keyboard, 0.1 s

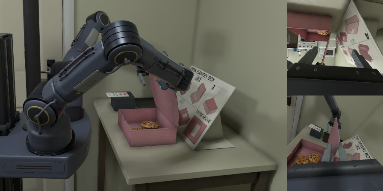R 110 295 1258, -13 20 97, 78 -58 22, 17. L 77 412 1590, 34 51 -79, 93 -5 37, 97. Base. Camera 587, 2 29 96, 100 -6 0

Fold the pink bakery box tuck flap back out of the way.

R> a7 f4 s2 i2 l6 x17
